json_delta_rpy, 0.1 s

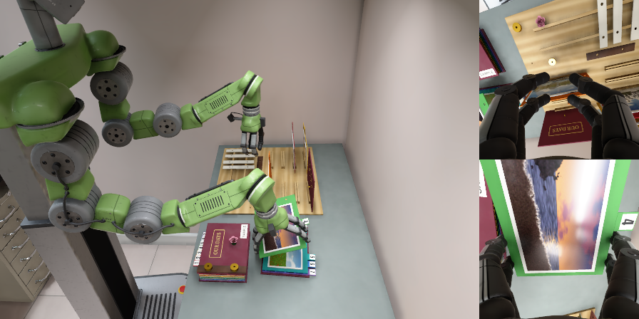R 568 -168 121, 26 13 -96, 96 -5 26, 126, tips 18 -77 144, 18 76 145, -18 76 145, -18 -77 145. L 520 202 208, -1 -4 -100, 40 92 -4, 27, tips 18 21 146, 18 -22 147, -18 -21 146, -18 21 147. Base. Camera 465 -847 904, 0 82 -57, 100 -5 -7

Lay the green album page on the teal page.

{"right": {"position": {"x": -4.9, "y": -2.6, "z": -8.6}, "rotation": {"roll": -1.4, "pitch": 3.7, "yaw": -2.3}, "grip": 0.96}, "left": {"position": {"x": -7.0, "y": 18.1, "z": -11.0}, "rotation": {"roll": 0.4, "pitch": -0.2, "yaw": 1.3}, "grip": 0.22}}
